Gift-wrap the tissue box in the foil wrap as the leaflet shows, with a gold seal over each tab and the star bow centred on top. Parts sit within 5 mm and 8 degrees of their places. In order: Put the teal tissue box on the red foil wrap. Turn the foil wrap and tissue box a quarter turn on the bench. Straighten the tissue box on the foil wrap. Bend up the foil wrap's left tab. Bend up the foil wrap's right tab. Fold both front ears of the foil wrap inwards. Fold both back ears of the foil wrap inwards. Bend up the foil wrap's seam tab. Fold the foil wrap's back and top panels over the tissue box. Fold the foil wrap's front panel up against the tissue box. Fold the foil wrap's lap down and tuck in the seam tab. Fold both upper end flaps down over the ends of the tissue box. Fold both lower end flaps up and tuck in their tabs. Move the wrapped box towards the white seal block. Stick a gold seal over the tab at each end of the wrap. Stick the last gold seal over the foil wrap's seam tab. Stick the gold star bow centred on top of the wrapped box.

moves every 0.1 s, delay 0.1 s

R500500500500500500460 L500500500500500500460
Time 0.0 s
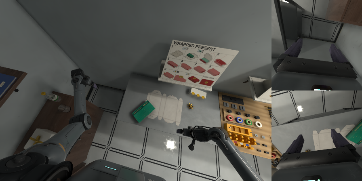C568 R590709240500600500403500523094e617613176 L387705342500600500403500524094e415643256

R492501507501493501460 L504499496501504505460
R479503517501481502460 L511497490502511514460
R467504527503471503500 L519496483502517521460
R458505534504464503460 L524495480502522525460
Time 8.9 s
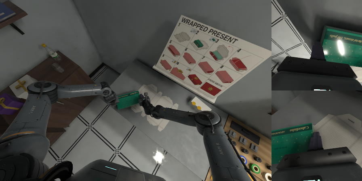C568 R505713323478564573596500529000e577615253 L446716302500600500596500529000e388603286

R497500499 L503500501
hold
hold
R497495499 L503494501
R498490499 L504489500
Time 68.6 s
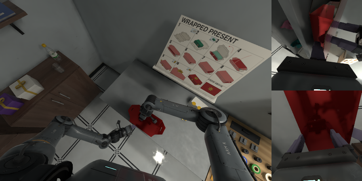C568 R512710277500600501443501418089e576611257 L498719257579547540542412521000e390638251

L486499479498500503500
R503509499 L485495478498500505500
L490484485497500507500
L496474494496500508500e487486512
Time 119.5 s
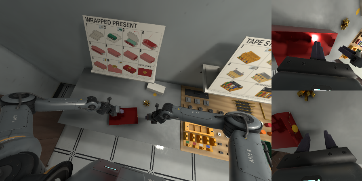C568 R524710272484598506598517494048e596601251 L466704282550587503587450506000e369601271

R516509547496516492500
R515508546496516493500e469501518
R512506536497512494500
R508504525498508496500
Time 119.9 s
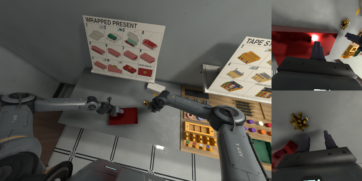C568 R531714292496600502595504469048e584602258 L466704282550587504587450506000e369601271

R504502511499504498500 L500500499
hold
R501500500
hold
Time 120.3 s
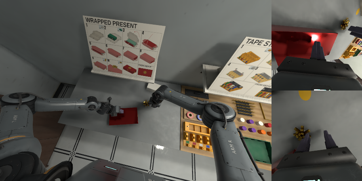C568 R533715299500600500592500462048e579602260 L466705282550587503587450506000e369601271

hold
hold
Re501505498
Re503513492
R500501500e504519488
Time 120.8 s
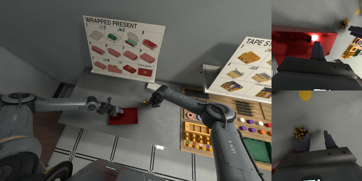C568 R533715299500600500593500462048e579603260 L466704282550587503587450506000e369601271

R500501500e503520487
Re501520487
Re500520486
Re499520486
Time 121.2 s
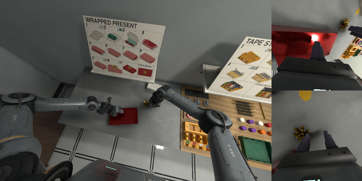C568 R533715299500600500593500462048e580611254 L466704282550587503587450506000e369601271

Re498519486
Re496519486
Re495518487
hold
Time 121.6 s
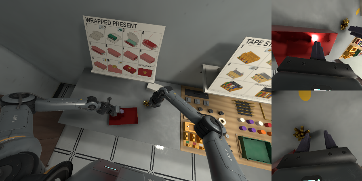C568 R533715299500600500593500462048e579620248 L466704282550587503587450506000e369601271

Re498506496
hold
hold
hold
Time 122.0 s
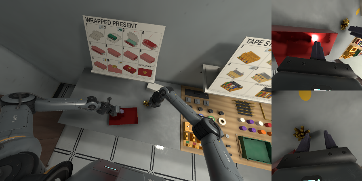C568 R533715299500600500593500462048e578623246 L466704282550587503587450506000e369601271

hold
B507500500
B521499500
B534498500
B537497500
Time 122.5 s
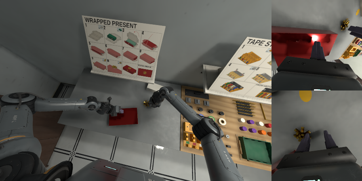C568 R533716298500600500593500462048e578623246 L465704281550587503587450506000e369601272

B530498500
B515499500
hold
hold
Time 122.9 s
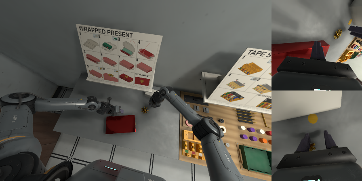C568 R533715300500600500593500462048e578623245 L466704283550587504586450505000e369601271

hold
hold
hold
hold
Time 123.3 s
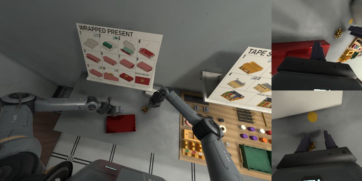C568 R533715299500600500593500462048e578623246 L466704282550587503587450506000e369601271

R504504513500500500497
R508508527
R509512531
R509515527
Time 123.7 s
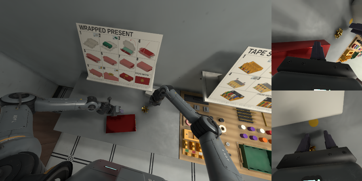C568 R535717305500600500593500462045e575622249 L466704282550587503587450506000e369601271

R506514514
R502509505
R500507500
R499505499
